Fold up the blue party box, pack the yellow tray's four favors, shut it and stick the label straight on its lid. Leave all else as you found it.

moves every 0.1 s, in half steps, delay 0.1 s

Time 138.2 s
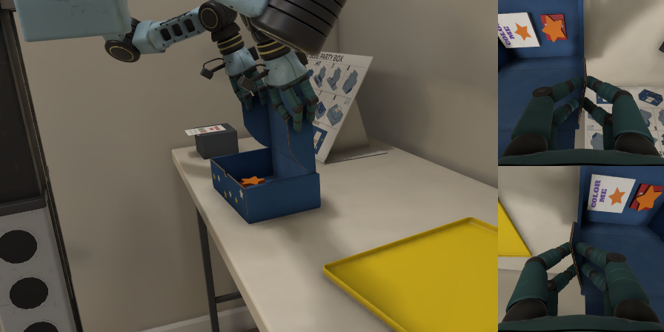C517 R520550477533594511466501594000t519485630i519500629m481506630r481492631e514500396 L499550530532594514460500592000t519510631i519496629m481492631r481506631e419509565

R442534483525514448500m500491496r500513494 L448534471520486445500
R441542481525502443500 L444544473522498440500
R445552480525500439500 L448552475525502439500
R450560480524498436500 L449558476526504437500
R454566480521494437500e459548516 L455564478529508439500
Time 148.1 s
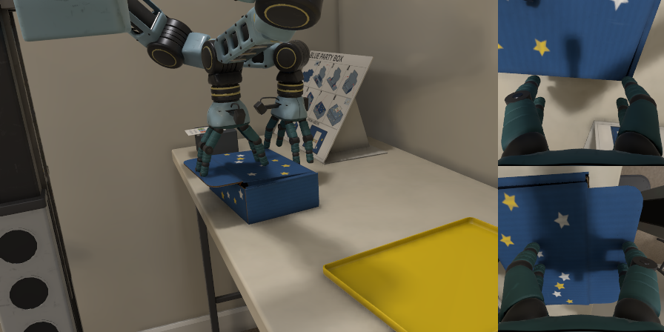C517 R485574489501600500406501465112t518434631i519566631m481567631r481434631e515492425 L517578522490599506452489587112t518566631i519434631m481434631r481566631e451511545

R492522498513500468500i500499500m500499500e491504518 L497502501
R491522496513500464500
R489524495514500462500 Lt501500500
R487526494514500460500
R488526497514500460500
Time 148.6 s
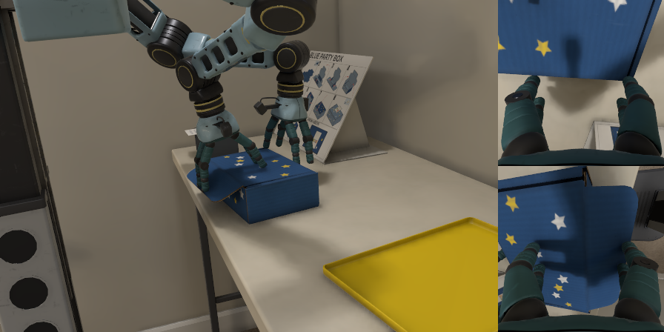C517 R484579488527596510410529466112t518434631i519566631m481567631r481434631e512494429 L517578522490599507452489587112t519567631i519434631m481434631r481566631e451511545

R490524498514500462500
R496516500510500474500
R500506500
R506492501m500496502 Lt500498500
R510480502i500499501m500495503
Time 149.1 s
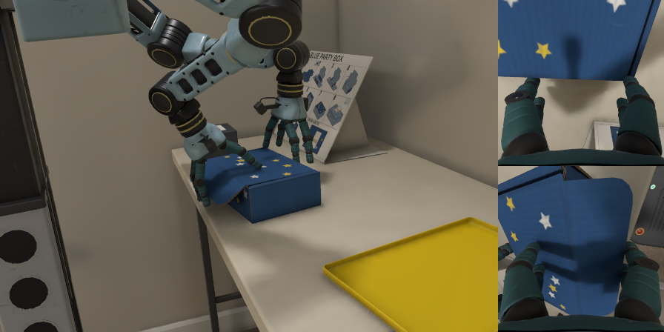C517 R483582488542589516416545469112t518434631i519567631m481569629r481434631e509498432 L517578522490599507452489587112t519568631i519434631m481434631r481566631e451511545

R519470507499500502500m500494503 Lt500497500
R529462509497500505500m500491503
R538458514497502505500i500495502m500489504 Lt500497501
R543458516498502504500i500494503m500487505
R532470511i500493503m500486506
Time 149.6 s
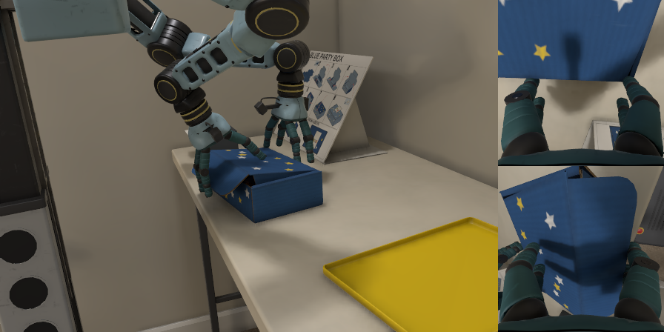C517 R487575490539591515415542468112t518434631i519570630m481572628r481434631e513492430 L517578522490599507451489586112t519567630i519433631m481434631r481566631e451511545

Ri500493503m500486506 Lt500497502
R508494502m500487505
R504498500500500500500i500496501 Li500501500
Rm500490503 Lt500496502
Ri500499500
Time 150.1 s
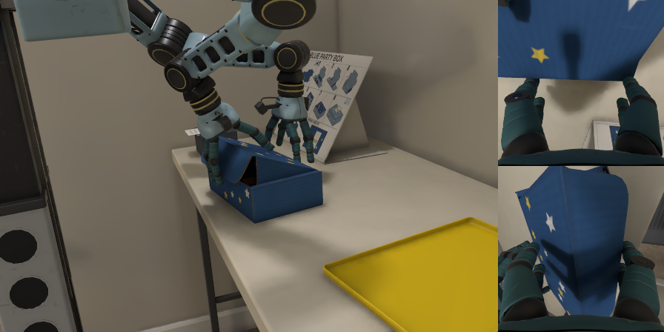C517 R490572491538591514415541468112t518434631i519563632m481565632r481434631e514491430 L517578522490599507451489587112t518567631i519434631m481434631r481566631e452511545

hold
Ri500502499
Ri500503499m500493502 Lt501496502
R508492502501496498500t500512500i500491499m500500499r500512500
R516482503502488496500t500504501i500497501m500497501r500506502 Lt501495502
R522476506501486498500t500504502i500493502m500491503r500508503 Li500501501
